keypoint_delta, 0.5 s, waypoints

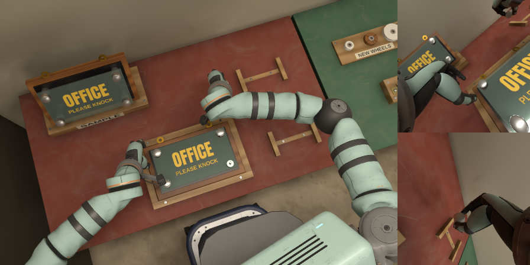R 95 1064 404, 47 86 19, -42 3 91, 10, tips 13 23 104, 13 55 105, 6 37 56. L -135 1049 182, 20 98 5, 24 0 -97, 27, tips 13 -12 104, 13 -67 106, 5 -37 62. Base. Camera 1163, 1 97 23, 100 -2 0

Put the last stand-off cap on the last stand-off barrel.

R540483463428529472434529453t501507499i501493498m500500500 L500500500499500505501500496t500499500i500500500m500500500 B500500500
